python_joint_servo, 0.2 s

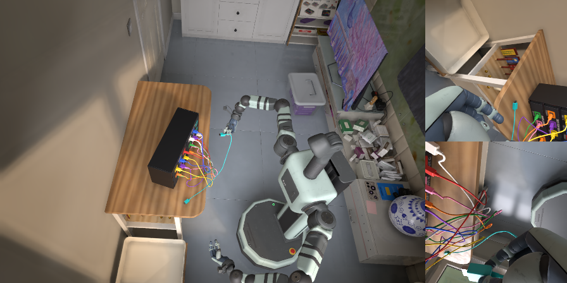R joints 95 117 76 90 58 -53 42, 311 -499 179, 78 62 7, -9 23 -97, 2, tips 11 29 104, 15 48 106, 5 37 53, -9 36 47. L joints 100 49 40 86 -22 -34 54, 557 135 187, -1 -98 18, -50 16 85, 15, tips 12 -20 105, 13 -59 106, 6 -37 62, -8 -34 55. Torso joints 714. Base. Camera 734 459 1658, -19 -52 -83, -96 26 5
right.servo_j([1.660, 2.034, 1.321, 1.573, 1.015, -0.929, 0.738])
right.gripper.move(0.002)
right.move_thumb(0.011, 0.029, 0.104)
right.move_index(0.015, 0.048, 0.106)
right.move_middle(0.005, 0.037, 0.053)
right.move_ring(-0.009, 0.036, 0.047)
left.servo_j([1.745, 0.848, 0.698, 1.504, -0.380, -0.601, 0.947])
left.gripper.move(0.015)
left.move_thumb(0.012, -0.020, 0.105)
left.move_index(0.013, -0.059, 0.106)
left.move_middle(0.006, -0.037, 0.062)
left.move_ring(-0.008, -0.034, 0.055)
torso.move(0.714)
base.move(0.000, 0.000, 0.000)

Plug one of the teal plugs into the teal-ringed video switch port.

right.servo_j([1.684, 1.972, 1.247, 1.440, 1.010, -0.885, 0.875])
right.gripper.move(0.001)
right.move_thumb(0.014, 0.042, 0.099)
right.move_index(0.015, 0.034, 0.100)
left.servo_j([1.745, 0.848, 0.699, 1.504, -0.380, -0.601, 0.947])
left.move_middle(0.006, -0.037, 0.063)
left.move_ring(-0.008, -0.034, 0.056)
